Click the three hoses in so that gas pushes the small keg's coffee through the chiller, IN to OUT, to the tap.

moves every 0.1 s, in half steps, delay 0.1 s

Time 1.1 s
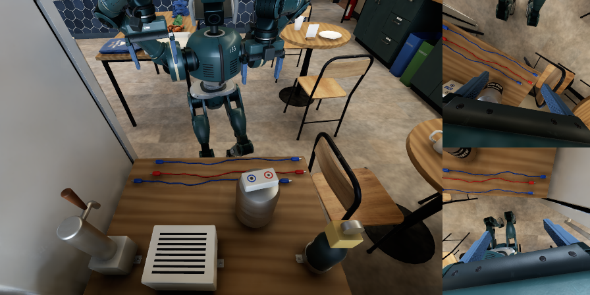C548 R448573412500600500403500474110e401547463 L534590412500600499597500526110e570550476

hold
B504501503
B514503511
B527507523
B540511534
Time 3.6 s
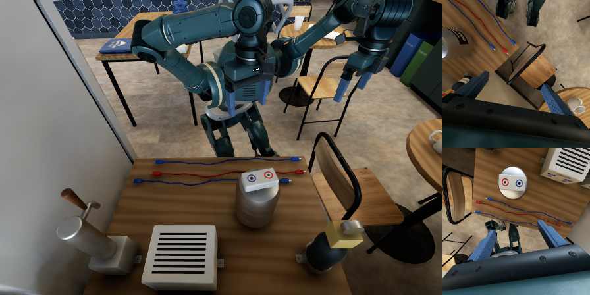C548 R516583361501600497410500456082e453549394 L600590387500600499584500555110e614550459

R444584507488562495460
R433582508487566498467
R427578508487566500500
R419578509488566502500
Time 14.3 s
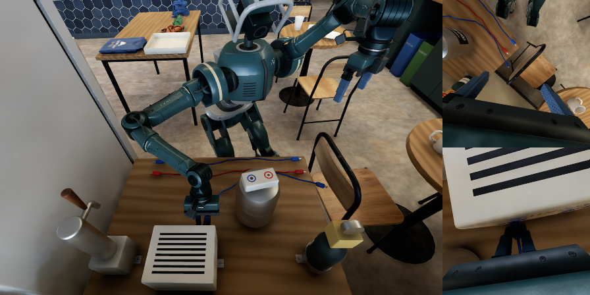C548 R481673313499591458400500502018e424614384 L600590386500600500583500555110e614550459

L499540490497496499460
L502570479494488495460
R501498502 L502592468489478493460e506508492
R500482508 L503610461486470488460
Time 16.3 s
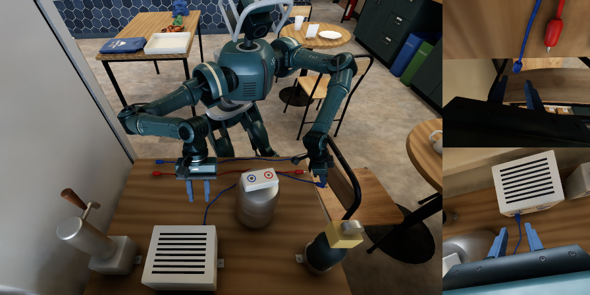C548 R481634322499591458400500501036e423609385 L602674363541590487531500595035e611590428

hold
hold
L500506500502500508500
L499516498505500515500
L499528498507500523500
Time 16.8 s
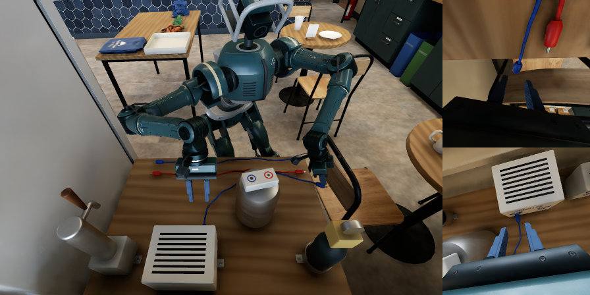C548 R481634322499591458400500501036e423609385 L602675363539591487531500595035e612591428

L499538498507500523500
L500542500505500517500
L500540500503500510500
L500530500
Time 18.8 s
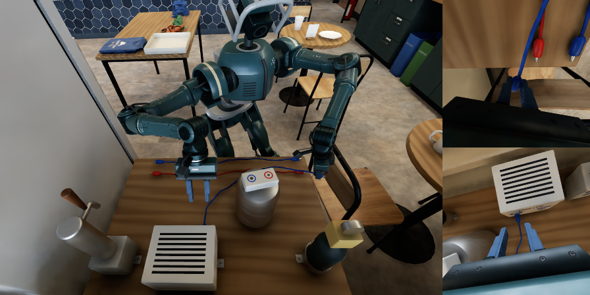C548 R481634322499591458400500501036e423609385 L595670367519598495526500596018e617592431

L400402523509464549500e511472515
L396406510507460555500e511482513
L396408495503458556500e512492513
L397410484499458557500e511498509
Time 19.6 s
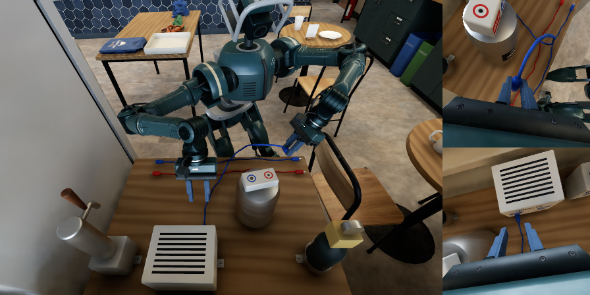C548 R481634322499591458400500501036e423609385 L553632364449585484471501596018e622585436

L404416428476458551500
L407420418473460548500
L414430412473464542500
L426446412477470533500
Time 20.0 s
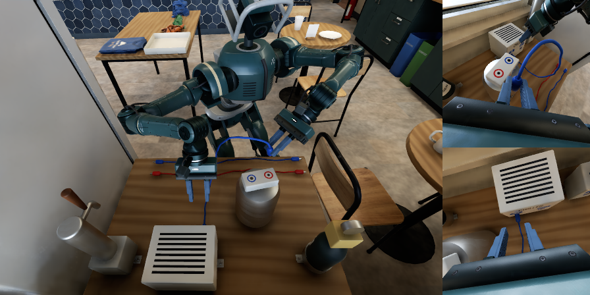C548 R481634322499591458400500501036e423609385 L533615349432558455445500583018e618585433

L442472422481480521500
L457496436489488512500
L477516459495494504500
L490522480
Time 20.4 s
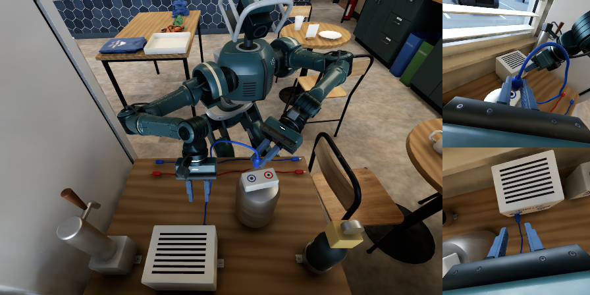C548 R481634322499591458400500501036e423609385 L522610334431543441435499576018e606587427

L496516493
hold
L500502500
hold
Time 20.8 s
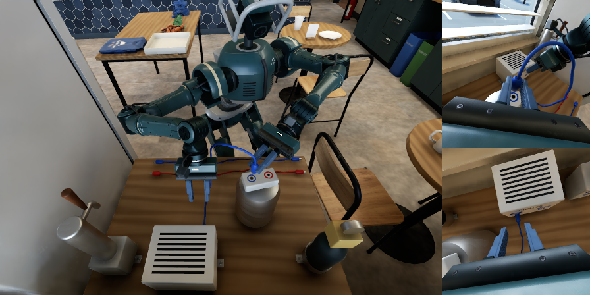C548 R481634322499591458400500501036e423609385 L521612333432543441434500575018e604589425

hold
L499508503
L495518506
L495524506
L497522505
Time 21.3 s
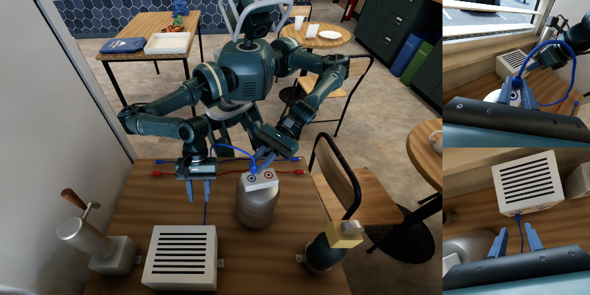C548 R481634322499591458400500501036e423609385 L521615333432543441434500575018e604590425

L499522503
L500520500
L500518500499500498500e497500499
L500518500e497500499
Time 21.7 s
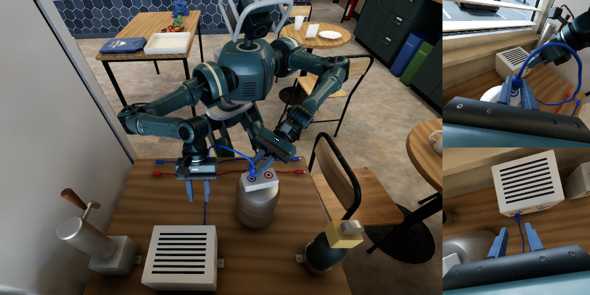C548 R481634322499591458400500501036e423609385 L521619334432543440434500575018e604591425

L498520501501500497500e497504499
L500522500e497506497
L500520500
hold
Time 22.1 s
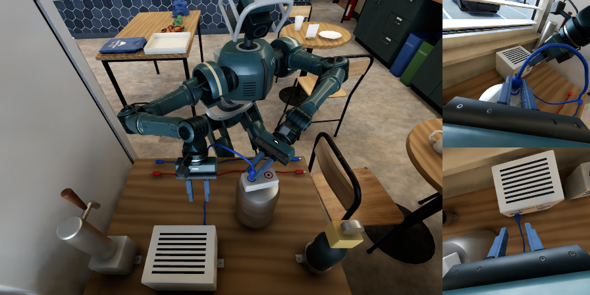C548 R481634322499591458400500501036e423608385 L520621334432543440434501575018e604591425

hold
hold
L500524500505500496500
L500536500
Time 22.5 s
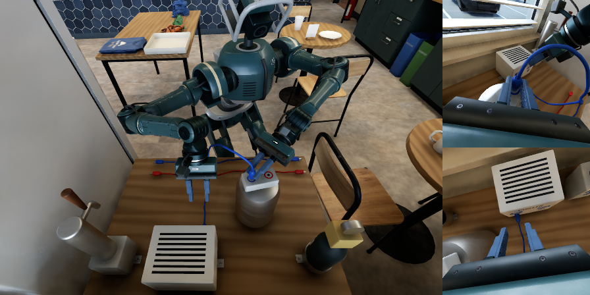C548 R481634322499591458400500501036e423608385 L520622334432543440434501575018e604592425

L500544500
L500548500
L499548498508502491500
L499540498511502488500
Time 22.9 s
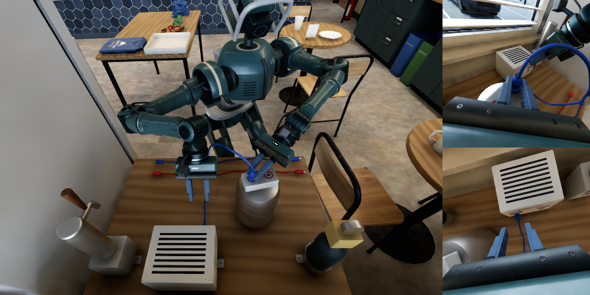C548 R481634322499591458400500501036e423608385 L520623334432541439434501575018e604593425

L499530498508500491500
L500520500505500494500
L500508500501500497500
L502498499500500500500
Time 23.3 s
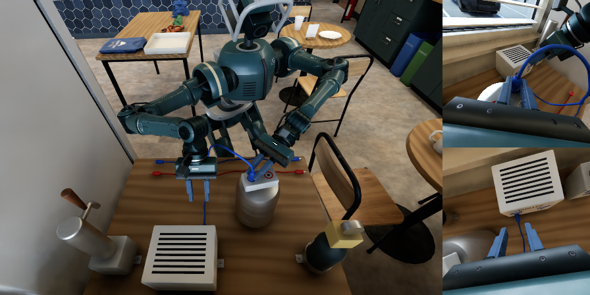C548 R481634322499591458400500501036e423608385 L520623334432542440434501575018e604593425

L502496499
hold
hold
L502496499499500503518
hold
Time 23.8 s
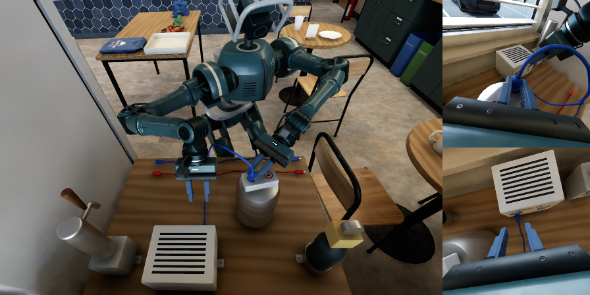C548 R481634322499591458400500501036e423609385 L520623334432542440434501575018e604593425

L501496502500500500500
L499502503
hold
hold
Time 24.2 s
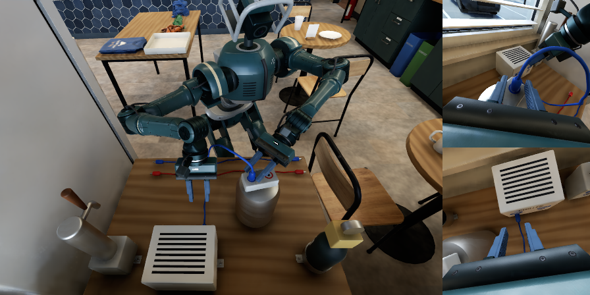C548 R481634322499591458400500501036e423608385 L521623334432542440434501575036e605592425

hold
hold
L507496508
L521486521
L539476544501500497500
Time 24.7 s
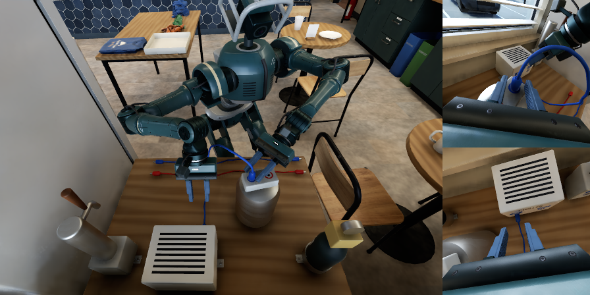C548 R481634322499591458400500501036e423608385 L521623334432542440434500575036e605592425

L553472576505500494500
L551474601515500483500
L539488616531502465500
L525500612541502456500
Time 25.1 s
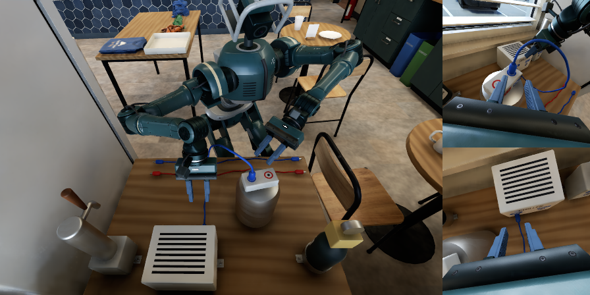C548 R481634322499591458400500501036e423608385 L530617349434548442434501575036e616578435

L520504598541500456500
L518504583534500460500
L513502569528500468500
L510500551522500476500
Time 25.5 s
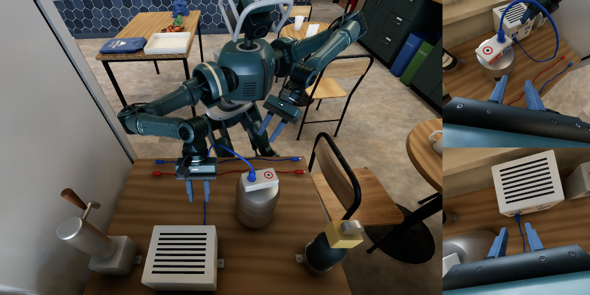C548 R481634322499591458400500501036e423608385 L535617369453578458434501575036e612561445

L510498537514500485500
L507498521508502491500
L503500510
L501500502
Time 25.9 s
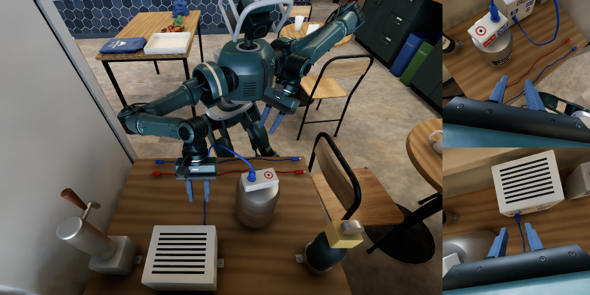C548 R481634322499591458400500501036e423608385 L537617378463587467434501575036e610556447

hold
hold
R500496500 L500496500e495492504
R500488500e500486500 L500488500e495482504
R500476500e500472500 L500476500e498472501
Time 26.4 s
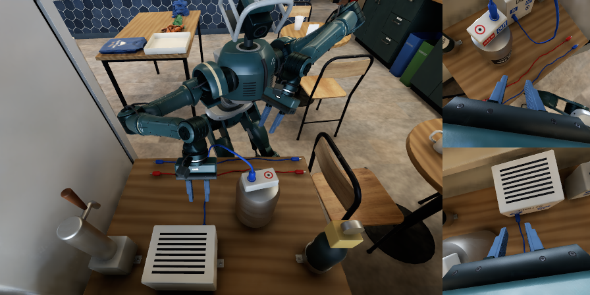C548 R481634322499591458400500501036e423608385 L537617378464587468434501576036e609556448

R500462500e498460501 L500464500e499462498
R500454500e500456500 L500452500e500456500
R500442500e503458497 L499442498e499454503
R500450500e501460497 L500450500e501458502
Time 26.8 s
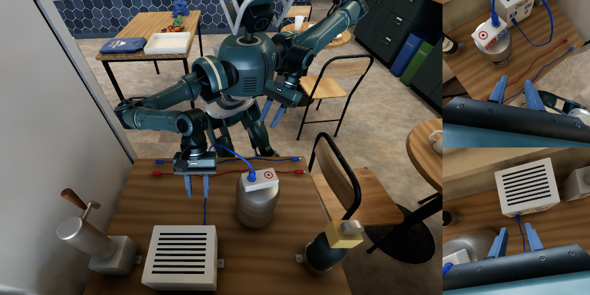C548 R481627322499591458400500501036e423601385 L537610378464587468434501576036e609548448

R500458500e500460500 L500460500e500460500
R500462500e500460500 L500460500e500458500
R500458500e500458500 L500458500e500458500
R500460500e500458500 L500460500e500458500
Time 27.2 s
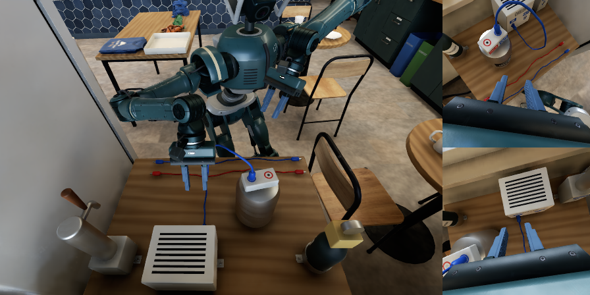C548 R481617322499591458400500501036e423593385 L537600378464587468434501576036e609540448

R500458500e500458500 L500460500e500458500
R500460500e500458500 L500460500e500458500
R500460500e500458500 L498460501e500458500
R500458500e500458500 L500458500e500458500
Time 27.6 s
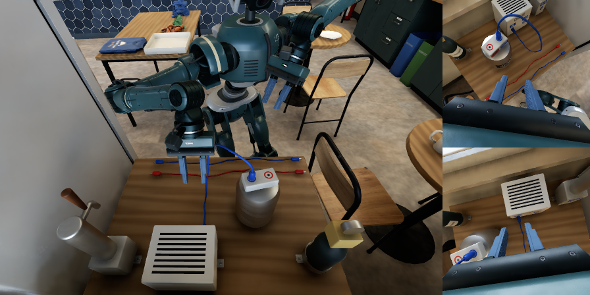C548 R481608322499591458400500501036e423584385 L537591378464587468434501576036e609531448

R500456500e500458500 L500458500e500458500
R500458500e500458500 L500458500e502458499
R500462500e499456503 L500462500e502458499
R500470500e497454503 L500468500e501458497
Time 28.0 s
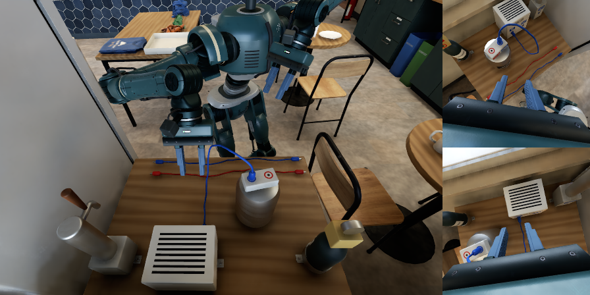C548 R481599322499591458400500501036e423575385 L537582378464587468434501576036e609522448

R500478500e497464503 L500480500e499470498
L500492500
hold
hold
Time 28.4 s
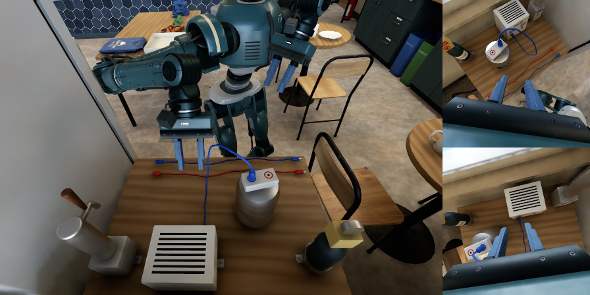C548 R481594322499591458400500502036e423568386 L537578378464587468434501576036e609516448

hold
hold
B499500501
B499503509
B498508521
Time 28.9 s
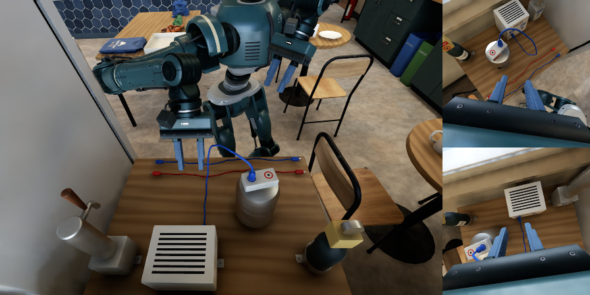C548 R481595322499591458400500501036e423568385 L537577378464587468434501575036e609516448

B498513535
B496518548
B495522560
B494525567
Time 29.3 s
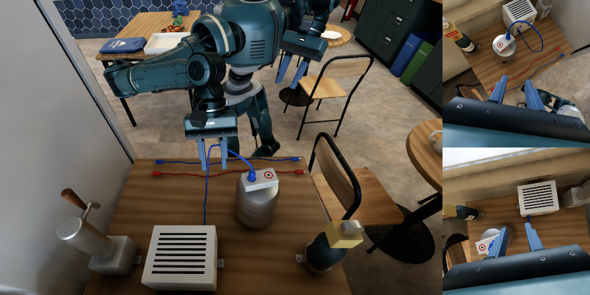C548 R499595322503591458400500492036e435568380 L549577383467587465428501569036e615516459

B494527574
B494528577
B493528579
B493527576
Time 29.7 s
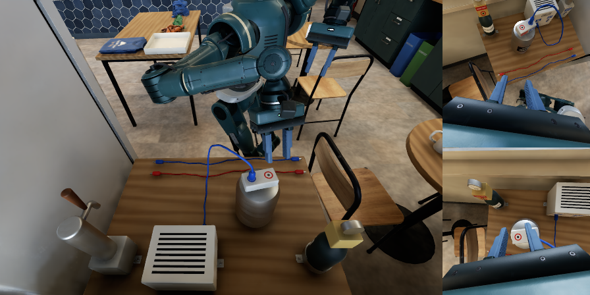C548 R539595329512591460404500472036e465569372 L576577399475587458415501553036e624516487

B493526572
B495524564
B496520555
B497516544
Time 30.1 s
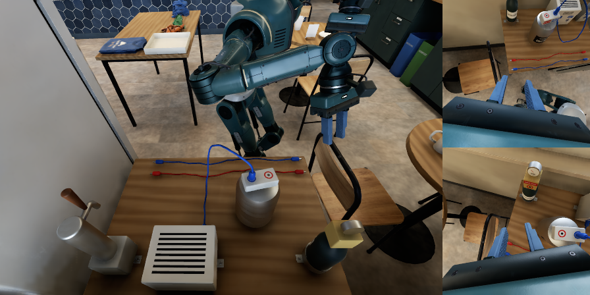C548 R577594344520591463412500452036e495569370 L598577420484587454406501534036e627516516

B497511532
B499506518
hold
hold
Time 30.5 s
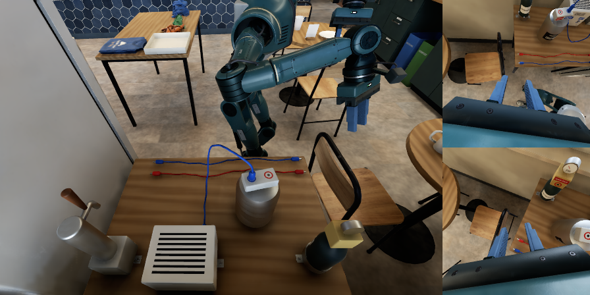C548 R593594354523591465417500444036e509569371 L607577432489587452403501524036e626516530

hold
hold
hold
hold
